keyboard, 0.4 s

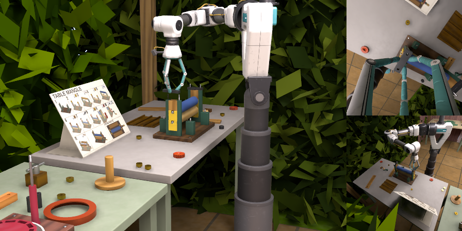R -10 398 2144, -2 100 2, 41 -1 91, 26, tips 0 -20 200, 16 10 199, -17 10 199. Base. Camera 634, 0 24 97, 100 1 0

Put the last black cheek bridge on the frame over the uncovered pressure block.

> d3 f1 w3 x15 index 1 -1 0
